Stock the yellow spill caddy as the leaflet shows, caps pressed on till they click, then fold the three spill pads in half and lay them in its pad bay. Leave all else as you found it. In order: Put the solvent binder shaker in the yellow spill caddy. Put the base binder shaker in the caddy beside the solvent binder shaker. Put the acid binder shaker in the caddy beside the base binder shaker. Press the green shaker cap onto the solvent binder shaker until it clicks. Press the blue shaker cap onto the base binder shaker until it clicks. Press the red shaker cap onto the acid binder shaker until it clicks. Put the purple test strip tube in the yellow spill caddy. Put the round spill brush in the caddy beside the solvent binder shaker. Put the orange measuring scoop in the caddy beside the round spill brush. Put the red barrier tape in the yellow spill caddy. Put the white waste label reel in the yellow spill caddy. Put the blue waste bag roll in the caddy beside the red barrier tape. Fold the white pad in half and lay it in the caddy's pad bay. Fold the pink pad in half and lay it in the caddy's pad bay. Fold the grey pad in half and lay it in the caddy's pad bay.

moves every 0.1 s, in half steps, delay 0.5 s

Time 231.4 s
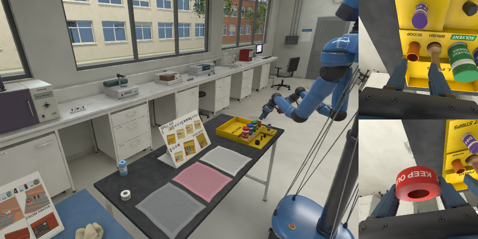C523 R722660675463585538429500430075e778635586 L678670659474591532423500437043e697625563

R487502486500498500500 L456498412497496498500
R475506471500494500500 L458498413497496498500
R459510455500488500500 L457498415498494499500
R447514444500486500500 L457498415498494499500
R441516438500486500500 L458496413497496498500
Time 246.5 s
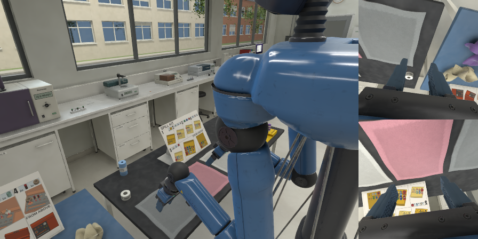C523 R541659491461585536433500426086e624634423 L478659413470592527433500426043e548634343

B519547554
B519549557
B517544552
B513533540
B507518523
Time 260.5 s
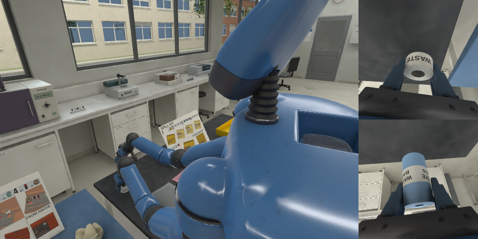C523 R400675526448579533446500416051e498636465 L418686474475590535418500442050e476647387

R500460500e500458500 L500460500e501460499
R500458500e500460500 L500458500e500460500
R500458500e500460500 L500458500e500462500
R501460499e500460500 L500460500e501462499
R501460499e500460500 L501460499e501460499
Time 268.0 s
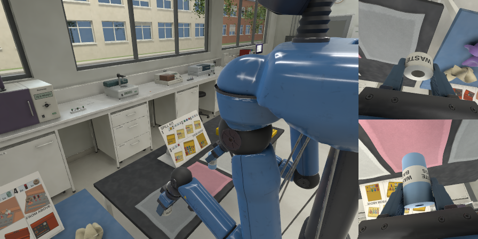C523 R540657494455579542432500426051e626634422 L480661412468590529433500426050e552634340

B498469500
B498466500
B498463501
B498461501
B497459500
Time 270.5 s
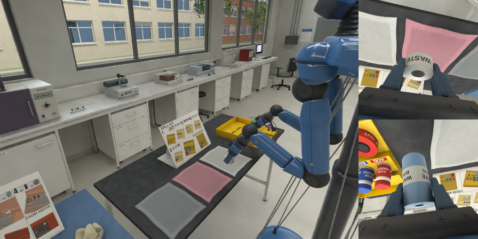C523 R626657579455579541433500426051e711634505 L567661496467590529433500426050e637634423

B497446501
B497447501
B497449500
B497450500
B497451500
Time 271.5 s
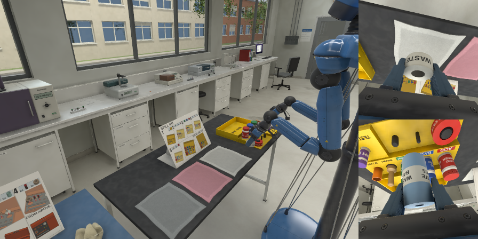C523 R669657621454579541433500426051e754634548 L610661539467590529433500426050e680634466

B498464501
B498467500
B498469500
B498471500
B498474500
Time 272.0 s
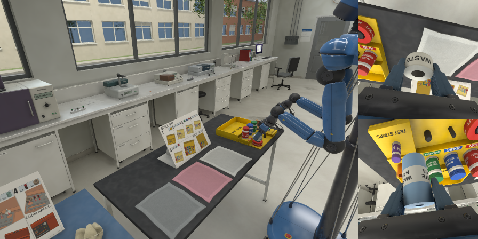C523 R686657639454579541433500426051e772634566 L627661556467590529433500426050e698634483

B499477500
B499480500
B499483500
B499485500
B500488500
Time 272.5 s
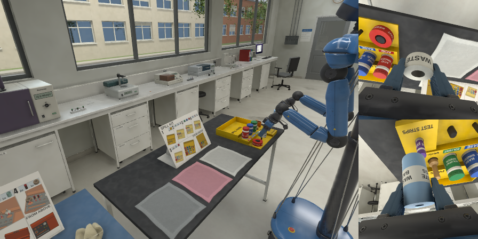C523 R699657651454579541433500426051e785634579 L640661569467590529433500425050e711634496

B500492500
B500495500
hold
hold
hold
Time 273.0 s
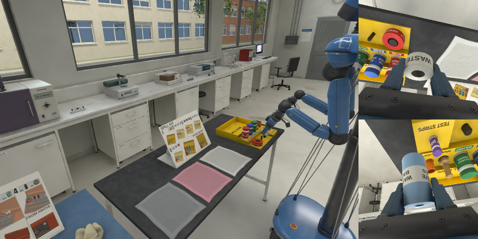C523 R706657658454579541433500426051e792634586 L647661576467590529433500425050e718634504

hold
hold
hold
R507500508 L508502514
R512500516 L515508530
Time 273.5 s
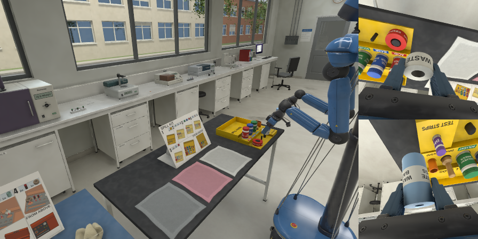C523 R707657659454579541433500426051e794634588 L648661577467590529433500425050e720634506

R516500523 L521512547
R521500531 L529516558
R523500536 L530516564500502500500
R523500536 L532516565
R524500535 L532516565
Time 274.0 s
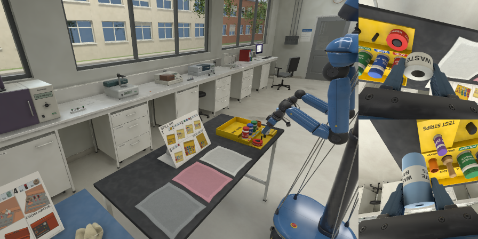C523 R708657661454579541433500426051e794634588 L649661579467590529433500425050e719634505

R525500533 L532518565
R519500527 L531516562501502498500
R514500520 L531516562
L530516564
L532516565
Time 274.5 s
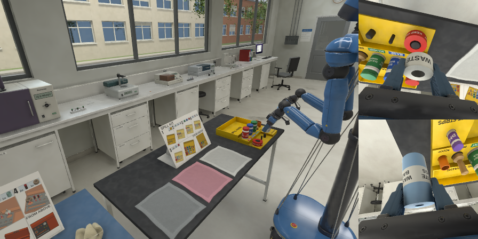C523 R713658670454579541433500426051e790634587 L657666595467590529433499426050e711636509

L530518564
R500498500 L529522561500502500500
L525530556
L522542550
L515552539
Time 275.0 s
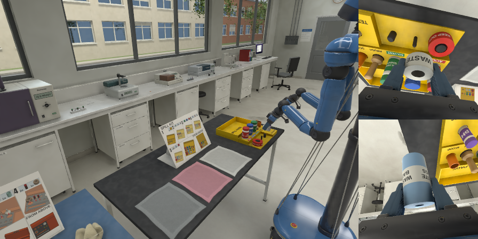C523 R717658675454579541433500426051e786635587 L665671613468590529432500426050e705637520

L510556527
L506550513
L502538501
L501518498
L501504498
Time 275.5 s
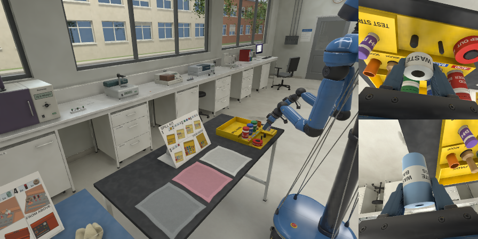C523 R717658675454579541433500426051e786635587 L672680629468590529432499427050e702636532

hold
hold
hold
hold
R502500501 L499500502
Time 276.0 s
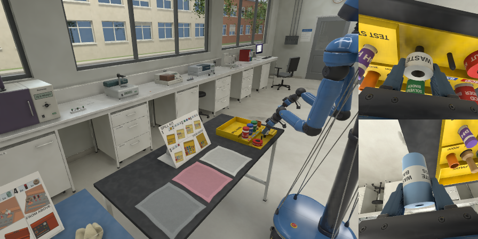C523 R717658675454579541433500426051e786635587 L673690632468590529432500427050e702636535

hold
R499500502
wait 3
R501498498 L501500498
L501502498
L502506501
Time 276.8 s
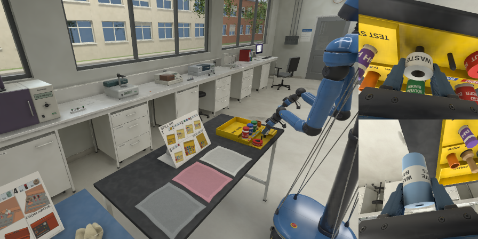C523 R717658675454579541433500426051e786635587 L673691632468590529432500427050e702636535

L502510501
L500510500
L501508498
L501508498
L500510500
L500510500
L500508500
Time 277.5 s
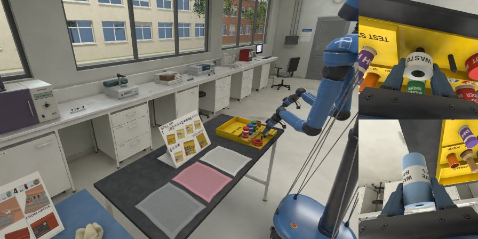C523 R717658675454579541433500426051e786635587 L673692632468590529432500427050e702636535

L500508500
L500508500
L500508500
L500510500
L500510500
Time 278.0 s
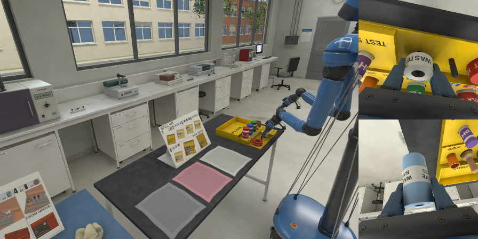C523 R717658675454579541433500426051e786635587 L673695632468590529432500427050e702636535

L500508500
L500508500
L501508498
L501508498
L501508498
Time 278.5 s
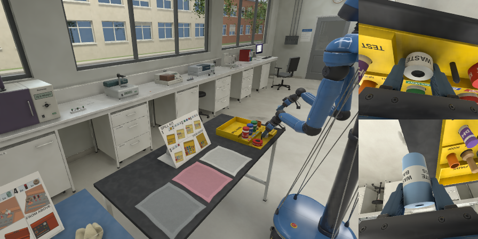C523 R717658675454579541433500426051e786635587 L673697632468590529432500427050e702636536

L500500500
hold
hold
hold
hold
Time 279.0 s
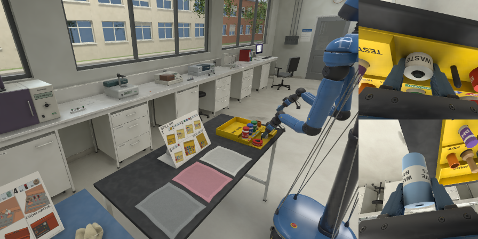C523 R717658675454579541433500426051e786635587 L673699632468590530432500427050e702636536

hold
L501500498500500500510
L499500497500500500509
hold
hold
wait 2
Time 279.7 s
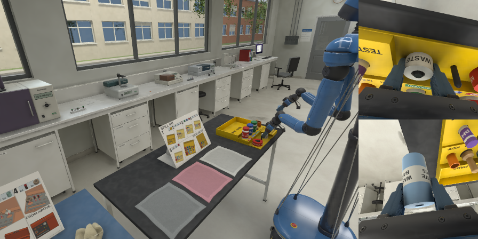C523 R717658675454579541433500426051e786635587 L673699632468590530432500427050e702636536

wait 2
L504478498
L506456494
L506436490
L502424480
L489428459
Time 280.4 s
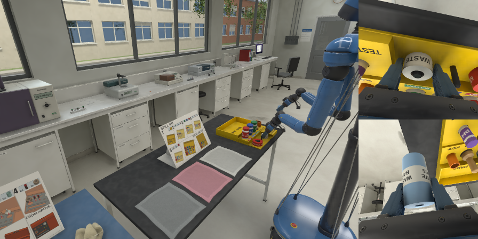C523 R717658675454579541433500426051e786635587 L673699632468590530432500427059e702636536

L474442441
L467450430
L464452426
L464458423498500499500
R499498497 L463466421497500498500
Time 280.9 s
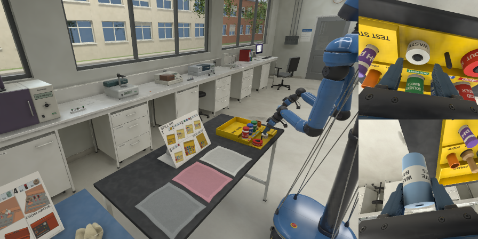C523 R717658675454579541433500426051e786635587 L674686629468590530432500427059e703636532

R489500487500498500500 L462476418494498494500
R477502473500496500500 L463484416492498493500
R462502457500494500500 L464486414492498493500
R452502444500490500500 L465488413492498493500
R447504439500490500500 L464488412491498492500
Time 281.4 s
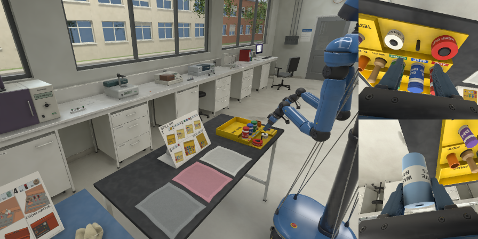C523 R717658675454579541433500426051e786635587 L666672611469590530432500427059e705637518

R446504438500490500500 L464488412491498492500
R446504438499490502500 L465488413492500490500
R446504438499490502500 L465488417493500492500
R447504439500490500500 L470490432494498494500
R447504439500490500500 L480494451493498496500
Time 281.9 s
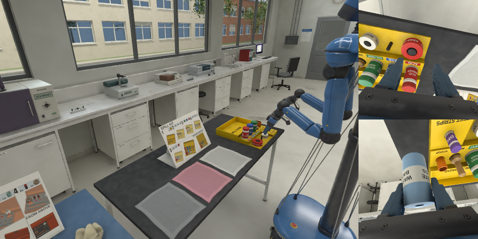C523 R709659666453579539437500423050e790634588 L656667587474594524432500426059e713635509

R447504439499490502500 L487496474
R446504438498490499500
R446504438498490499500
R446506441499490502500 L500500500
R443512446499492502500
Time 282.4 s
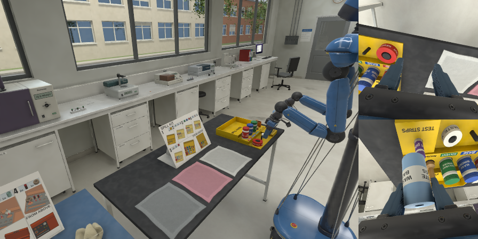C523 R694660649449579535444501417051e793635594 L647663564482597518433501426059e719635512

R440518451
R439522458500498500500
R439526462
R446534466
R458540473
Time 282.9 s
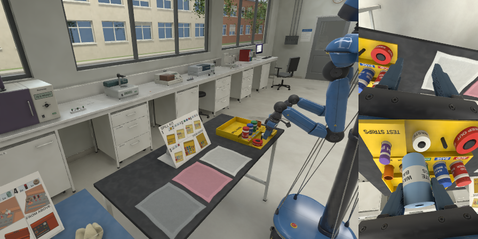C523 R679661632446579530451500413051e787636600 L645663561482597516433500426059e719635513

R478540487
R496536495
R503520499
R502506501
hold
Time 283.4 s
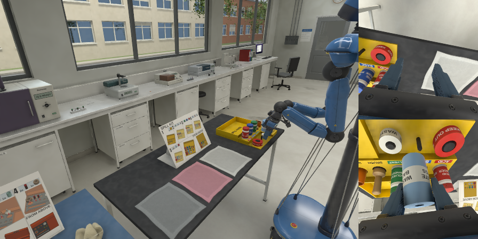C523 R663669621446579529453500412051e773637603 L645663561482597516433500426059e719635513

hold
R500500500
hold
R500502500
R498506499
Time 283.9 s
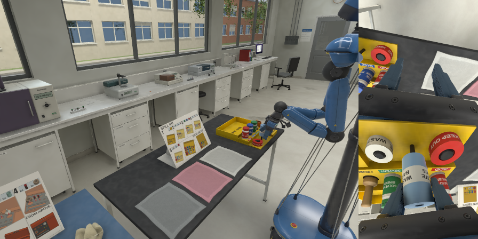C523 R660676619445579529453500412051e771637602 L646663561482597516433500426059e719635513

R498508499
R500508500 L500500500
R500508500
R500508500
R500508500
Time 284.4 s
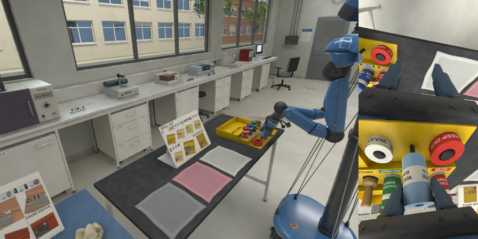C523 R660677619446579529453500412051e771637602 L645663561482597516433500426059e719635513

R503510499
R503510499
R500508500
R500508500
R500508500
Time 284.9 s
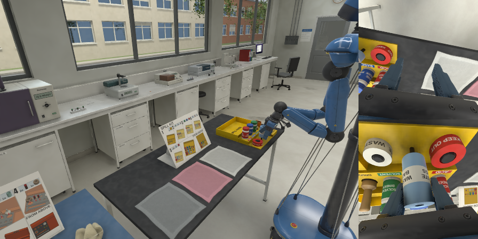C523 R659679619446579529453500412051e771637602 L645663561482597516433500426059e719635513

R500510500
R500508500
R500508500
R501508498
R501508498
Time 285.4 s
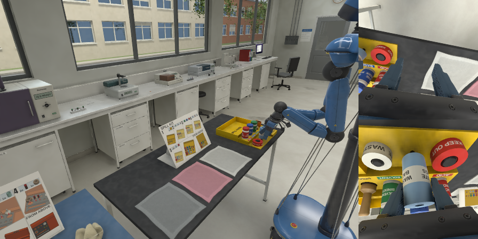C523 R659682619445579529453500412051e771637602 L645663561482597516433500426059e719635513

R502510501
R500510500
R500508500
R500508500
R501508498
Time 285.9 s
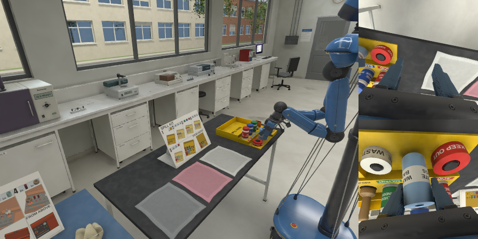C523 R659685619445579529453500412051e771637602 L645663561482597516433500426059e719635513

R501508498
R500506500
R500500500
hold
hold
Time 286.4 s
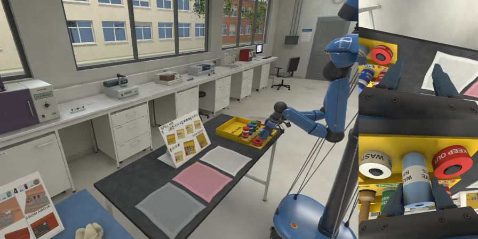C523 R659688619446579529453500412050e771637602 L645663561482597516433500426059e719635513

hold
hold
hold
R500500500500500500511
hold
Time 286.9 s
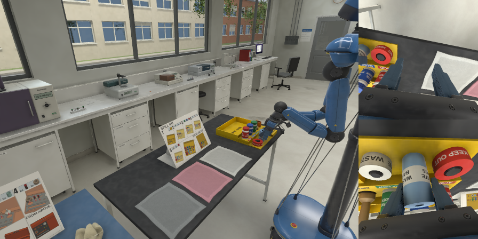C523 R660688619446579529453500412050e771637602 L646663561482597516433500426059e719635513

hold
hold
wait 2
R507480495 L500500500500500500503
R516458493
R525440489
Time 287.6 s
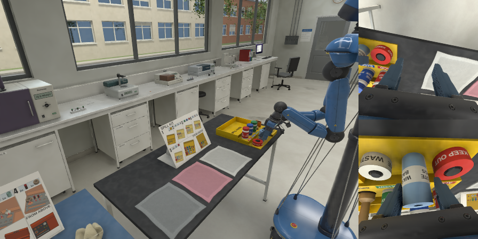C523 R659688619446579529453500412061e771637602 L645663561482597516433500426059e719635513

R533430487499498497500
R542442492498490492500
R553466501496482484500
R559480506493476480500
R559486509493474480500
R561488510493476480500
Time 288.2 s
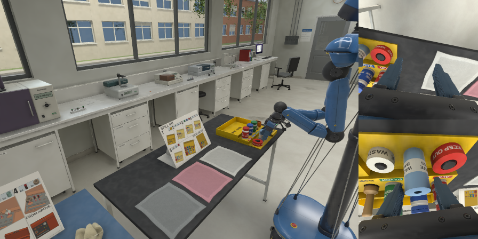C523 R663680617446579529453500412061e775637602 L645663561482597516433500426062e719635513

R562488508494476478500
R558488508494474478500
R552490510498474480500
R539494509502472485500
R526498511507470488500
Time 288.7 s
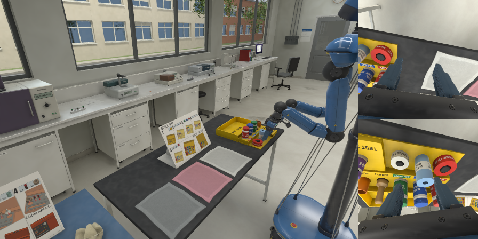C523 R677670617453587516470501405061e782637602 L645663561482597516433500426062e719635513

R521498512509470489500
R521496512509470489500
R519496511509470489500 L504500505499506502500
R519498511511468490500 L509500508497514501500
R521498512510468492500 L514500513496522502500
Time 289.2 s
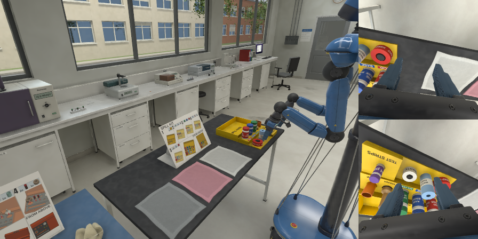C523 R692667620467594503495502400061e785636600 L645663561482597516433500426062e719635513

R521498512508470491500 L517500519496528502500
R521498512508470491500 L518502520495530501500
R521498512509470489500 L518502520494532503500
R521498512509470489500 L518502520494532503500
R518496513510470492500 L518502517495530501500
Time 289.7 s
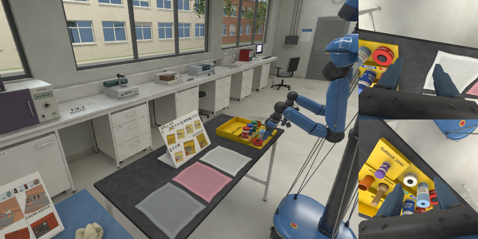C523 R697667623476597503525509404061e784636600 L646663562483597516430499429062e719635512

R519496511510470492500 L518500517496530502500
R519498511509470489500 L519500518496530502500
R517498510508476491500 L519502518495530501500
R512498507505482496500 L517502519495532501500
L517502519495532504500
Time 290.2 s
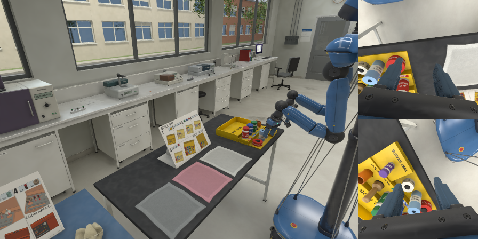C523 R703666626484599505553513416061e784636600 L651663567484598515412493452062e718635511

R501500503501498498500 L517502519495530504500
L519502518495530501500
L519500518495530501500
L517500519495530501500
L517502519496530502500
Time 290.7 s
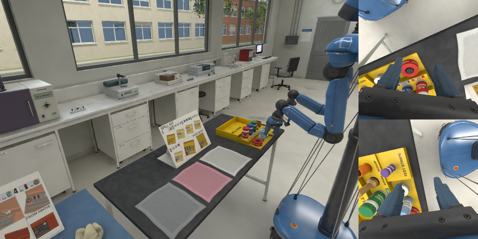C523 R708665629489599509573514433061e784636600 L656664572487598515402490480062e716635510

L517502519495530504500
L518502517494530503500
L519500518495530501500
L519500518495532501500
L517502519496532502500
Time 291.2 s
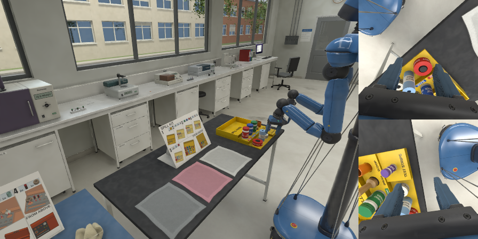C523 R708665630490599509574513434061e784636600 L661664578488598513401487510062e713636510

L517502519496530502500
L518502517494530503500
L516502516494530503500
L514500515497524501500
L510500511497516501500
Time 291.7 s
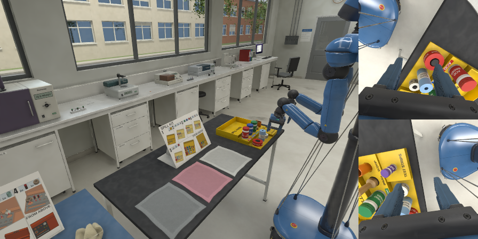C523 R708665630490599509574513434061e784636600 L666665583489599511409486539062e710636512

L504500505
L502500501500502500500
hold
hold
hold
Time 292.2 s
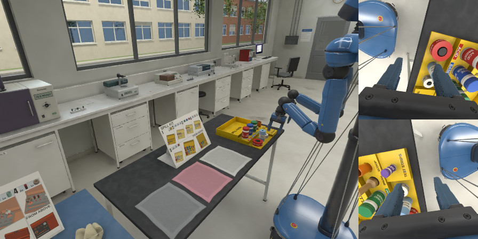C523 R708665630490599509574513434061e784636600 L671665588490599510424486563062e708636514

B502504500
B504511500
B508519499
B511527499
R491498495 B514534500
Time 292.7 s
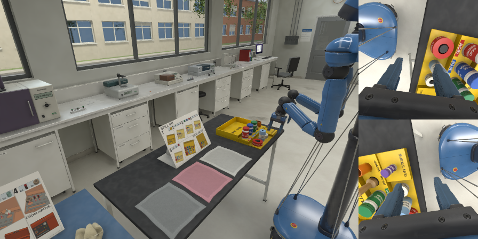C523 R708665630490599509574513434061e784636600 L671666588489599509426486566062e707636515

B516541500
B519546499
B521551498
B522555499
B523559499
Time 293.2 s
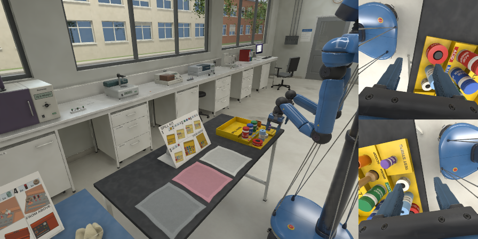C523 R699665625490599509574514434061e777636596 L663665584489599509426486566062e700636511

B525562499
B526563499
B526564499
B526564498
B525562498
